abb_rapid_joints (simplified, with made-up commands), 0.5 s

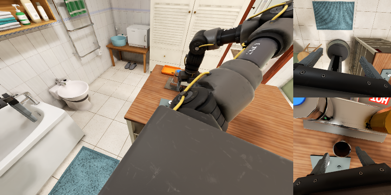R joints 47 123 -71 119 -64 10 152, 155 -648 80, 0 0 -100, -86 -51 0, 78. L joints 151 -6 -135 100 -26 51 -158, 457 10 285, 0 0 -100, 0 -100 0, 110. Torso joints 706. Base. Head -59 46. Camera 92 -70 543, 36 -60 -72, -86 -52 0
T_ROB_R: MoveAbsJ [47.0,122.8,-70.8,118.9,-63.5,10.2,151.5], v10, fine, tool0;
T_ROB_R: g_MoveTo 77.8;
T_ROB_L: MoveAbsJ [150.9,-6.4,-134.9,100.2,-26.3,51.5,-157.9], v10, fine, tool0;
T_ROB_L: g_MoveTo 110.0;
Set_torso [706.2];
Set_base [0.0,0.0,0.0];
Set_head [-58.9,45.9];

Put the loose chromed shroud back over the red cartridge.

T_ROB_R: MoveAbsJ [47.1,122.3,-71.7,118.7,-62.9,9.7,150.4], v10, fine, tool0;
